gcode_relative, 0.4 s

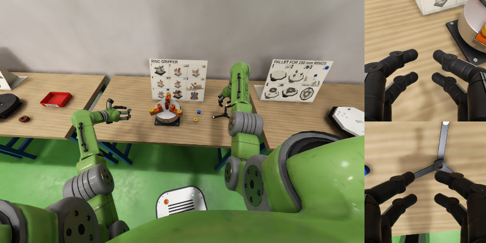R 587 -412 130, 6 -2 -100, -36 -93 0, 26, tips 18 -21 146, 18 21 146, -18 21 146, -18 -21 147. L 641 229 142, 61 -46 -64, -60 -80 0, 19, tips 18 18 147, 18 -18 147, -18 -18 147, -18 18 146. Base. Camera 104 -15 741, 55 -11 -83, -21 -98 0

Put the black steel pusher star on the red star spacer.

T1 G91 G1 X-7.0 Y-32.2 Z-56.0 A1.4 B3.7 C-5.3 S26.0
T2 G91 G1 X0.1 Y-0.4 Z0.0 A0.0 B0.0 C0.0 S19.9
